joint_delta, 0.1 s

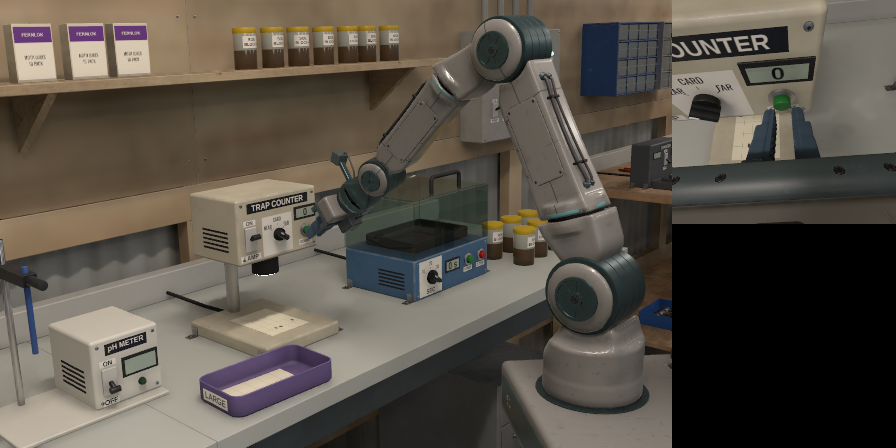R joints 45 17 -2 117 -13 -9 11, 480 -439 223, 57 -57 -58, -70 -71 0, 15. Torso joints 551. Camera 446 1097 586, -1 -97 -22, -100 1 -4

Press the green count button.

R489453487565508480491525
